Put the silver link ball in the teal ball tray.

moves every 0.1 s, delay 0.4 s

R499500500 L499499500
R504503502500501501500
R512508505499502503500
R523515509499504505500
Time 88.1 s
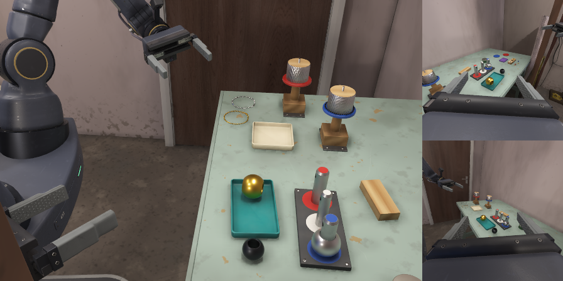C535 R464584344569507572571474435110e400513334 L489598471553518417415512448110e417521508

R532522513499506508500
R539527516498508511500
R542529516497510513492
R543531517497511515500
R542530516497511515494
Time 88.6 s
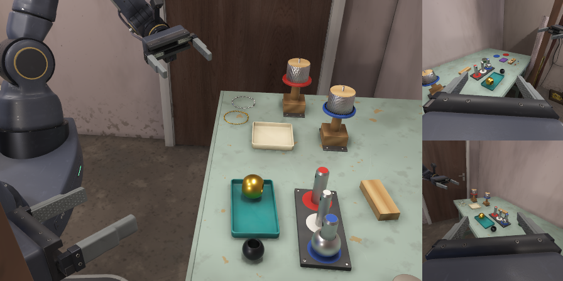C535 R471589347571512569570477432110e401513332 L489598471553518417415512448110e417521508

R541530515497511515500
R541530515497511515492
R542530516497511515500
R542530517496511513493
R542531518497509512500
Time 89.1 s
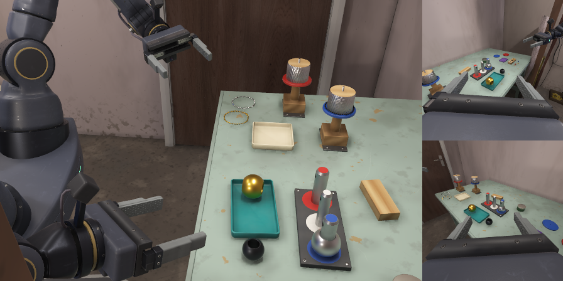C535 R493604355577532556561490422096e408517325 L489598471553518417415512448110e417521508

R540530518498507510495
R542529518498505506500
R542528519
R543529519
R543528518
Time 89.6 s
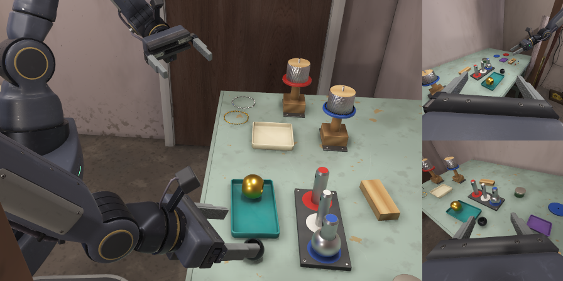C535 R516620364575552541548499412076e427526318 L489598471553518417415512448110e417521508

R542528519500500500500
R538526518500500500497e535532514
R531522514e528528512
R523516510e520521510
R514508505e512512507
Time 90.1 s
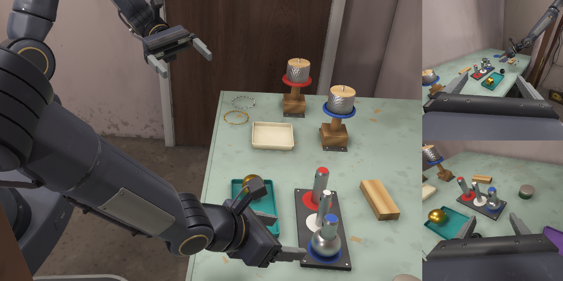C535 R538636375574556538546500411076e453539327 L489598471553518417415512448110e417521508

R505503501e505506503
Re501502501
hold
hold
R500499500
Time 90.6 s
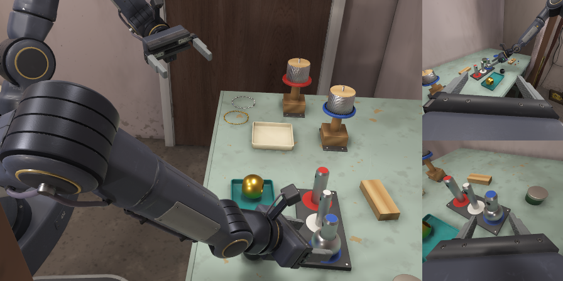C535 R551645381574556538546500411073e466551332 L489598471553518417415512448110e417521508

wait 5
R498498500
hold
hold
hold
R506504503
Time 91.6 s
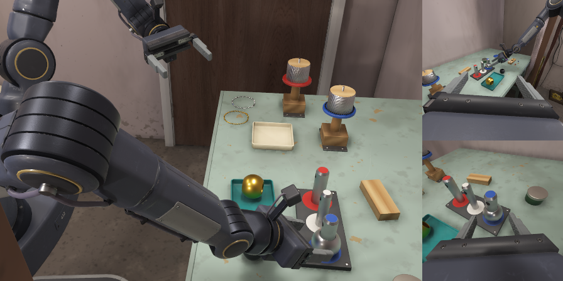C535 R551645381574556538546500411073e466551332 L489598471553518417415512448110e417521508

R512509506
R518513510
R519514511
R516512509
R511508506
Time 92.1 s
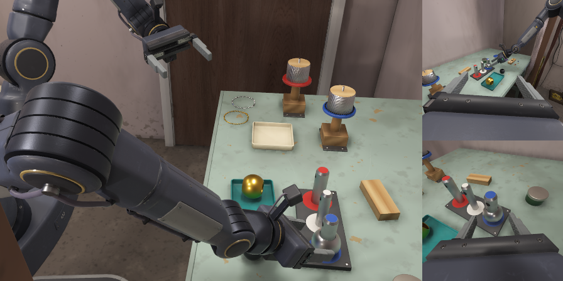C535 R553646382574556538546500411073e466552333 L489598471553518417415512448110e417521508

R505504503
hold
R499499500
R499499500500500500460
R499499500500500500460
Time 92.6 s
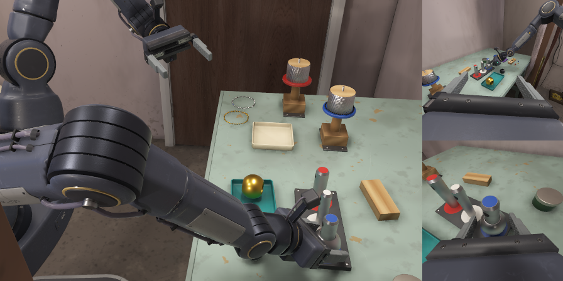C535 R561652386574556538546500411073e473560337 L489598471553518417415512448110e417521508

R499499499500500500460
hold
R499499500500500500460
R499499501500500500490
R499499501500500500490
R499499501500500500490
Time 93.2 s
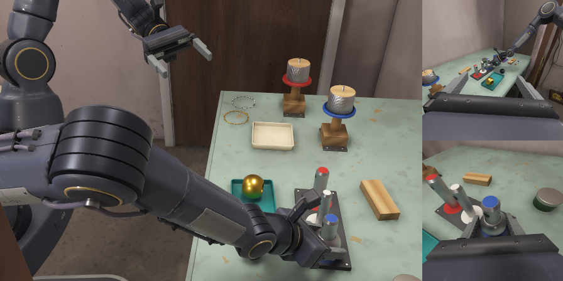C535 R561652386574556538546500411055e473560337 L489598471553518417415512448110e417521508

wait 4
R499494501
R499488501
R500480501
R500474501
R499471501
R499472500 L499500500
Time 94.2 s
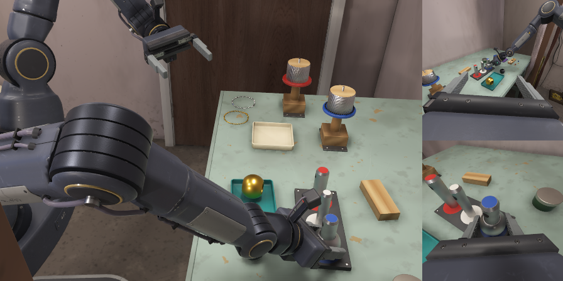C535 R561652386574556537545500411056e473560338 L489598471553518417415512448110e417521508

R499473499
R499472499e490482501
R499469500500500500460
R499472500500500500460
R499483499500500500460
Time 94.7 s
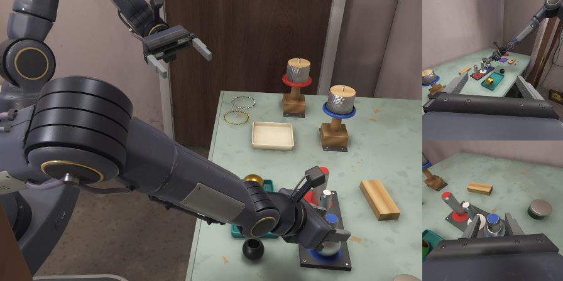C535 R561639386574556538546500411056e469552337 L489598471553518417415512448110e417521508

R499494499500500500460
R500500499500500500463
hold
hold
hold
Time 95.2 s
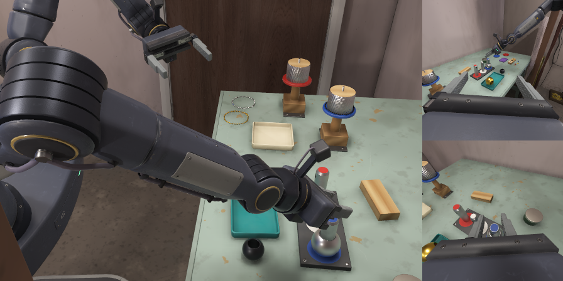C535 R561627386574556538546500411030e464544337 L489598471553518417415512448110e417521508

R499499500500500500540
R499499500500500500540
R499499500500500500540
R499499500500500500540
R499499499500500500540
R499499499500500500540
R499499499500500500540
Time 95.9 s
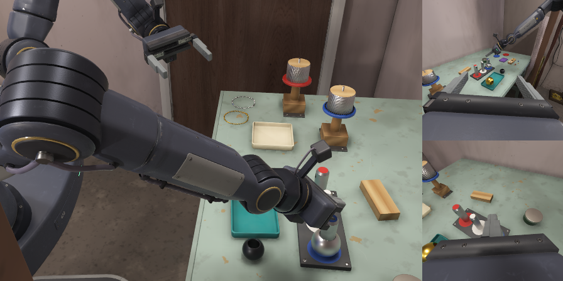C535 R561627386574556538546500411000e464545337 L489598471553518417415512448110e417521508

R499499500500500500529
hold
hold
R499505500
R499514500
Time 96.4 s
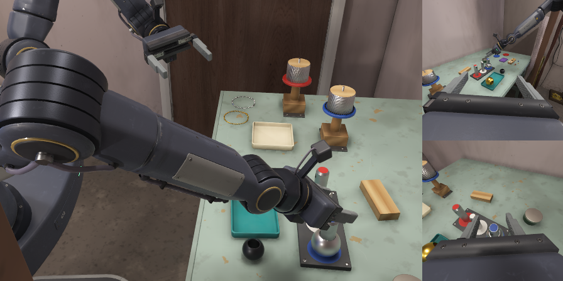C535 R561627386574556538546500411067e464545336 L489598471553518417415512448110e417521508

R499526500499500501500
R498537499499500503500
R498541499499500503500
R498541499
R499531500
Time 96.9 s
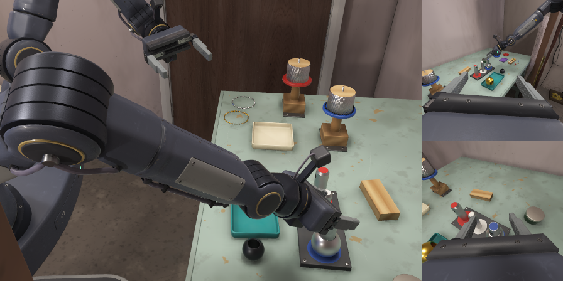C535 R561631386573557538546500411074e465546337 L489598471553518417415512448110e417521508

R499523500
R499513499
R499505500
hold
R499499500
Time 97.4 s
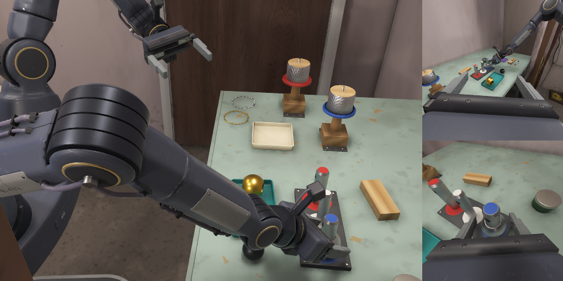C535 R561650386571559537546500411074e472556341 L489598471553518417415512448110e417521508

R499498500499500501460
R499499500500500501460
R499499500500500500460
hold
R499499500500500500460
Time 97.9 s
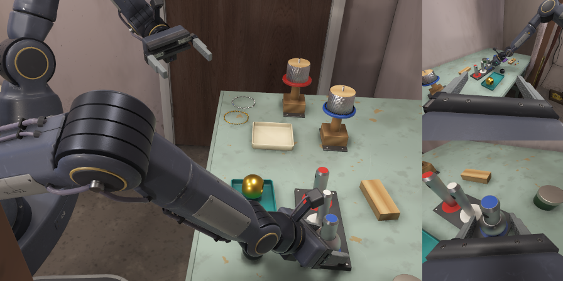C535 R561653386571560537546500411074e474559341 L489598471553518417415512448110e417521508

R499499499500500500460
R499499500500500500490
R499499500500500500490
R499499500500500500490
hold
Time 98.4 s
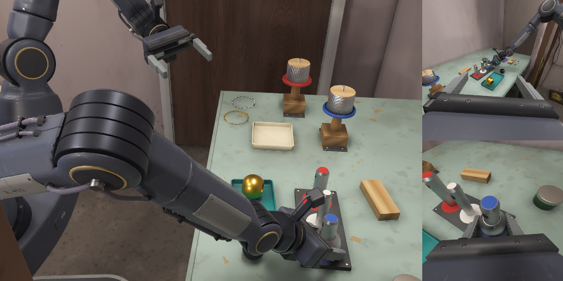C535 R561653386571560536546500411055e473558342 L489598471553518417415512448110e417521508

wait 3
R499494500
R499488500
R499480501
R499475500
R499473500
R499471500
R499470500
R499470500
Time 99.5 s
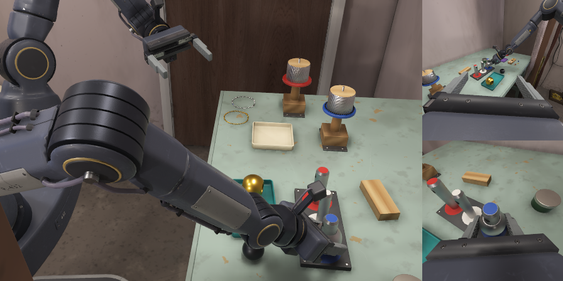C535 R561648386571561536546500411055e472555342 L489598471553518417415512448110e417521508

R499468500
R498467501
R491470505
R483477509500499500500
R471490518500497500500
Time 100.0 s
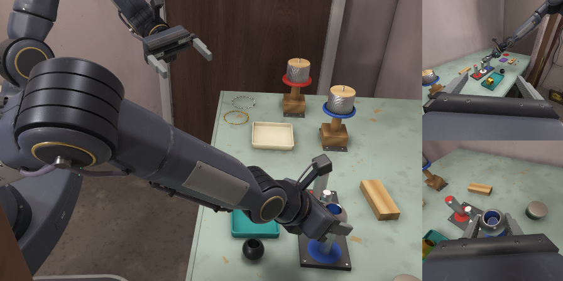C535 R561634386571560536546500411055e467548339 L489598471553518417415512448110e417521508

R462504523500495500500e491482519
R456513527500494501500
R455516527499494501500
R456521527499494501500
R459527525499494501500
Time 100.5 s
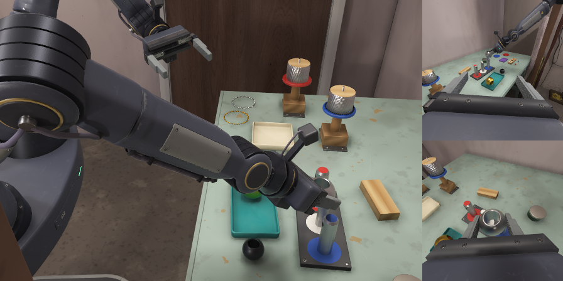C535 R552624392570561538548500412055e460538340 L489598471553518417415512448110e417521508

R466535520499495501500
R477537513500496501500
R487533507
R495523501
R498512499
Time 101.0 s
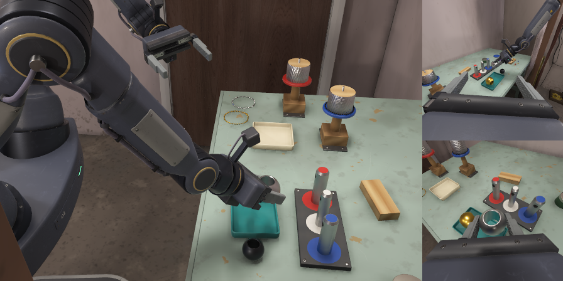C535 R531636405564562545557499418055e458532355 L489598471553518417415512448110e417521508

hold
hold
hold
R498504500
R498509500
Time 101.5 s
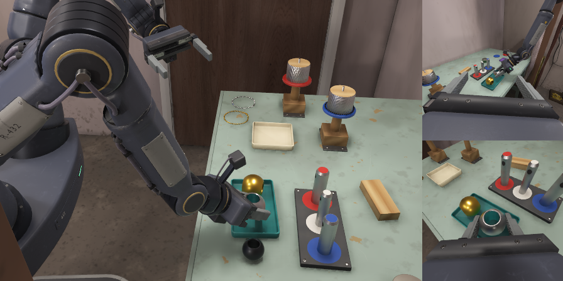C535 R526649408563563546559500420055e466540362 L489598471553518417415512448110e417521508

R499511499
R499510499
R499507499
R499504499
R499501499
hold
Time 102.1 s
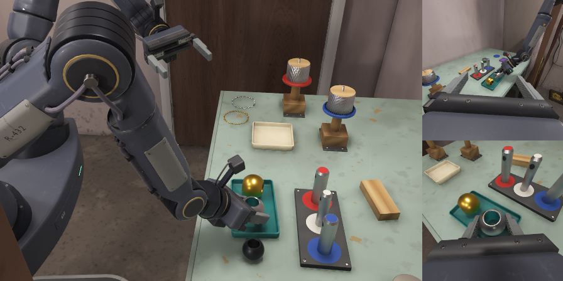C535 R526653408562563546559500420055e468543363 L489598471553518417415512448110e417521508

hold
R499498499500500500500
hold
hold
R500498500
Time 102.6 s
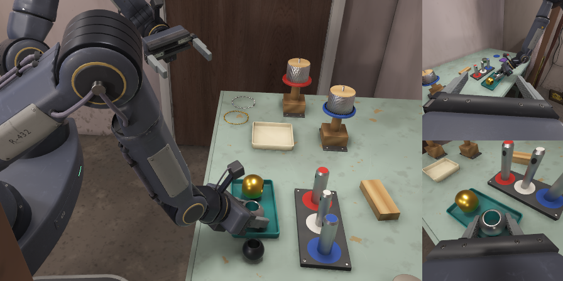C535 R526655408563562547559500420055e470545364 L489598471553518417415512448110e417521508

R500499500500500500513
hold
hold
hold
hold
hold
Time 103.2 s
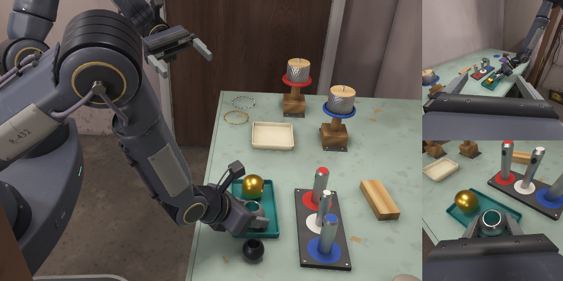C535 R527655408563563546559500420055e469545364 L489598471553518417415512448110e417521508

R498496499
R496488497
R492476495
R487464491
R482456487500500500531
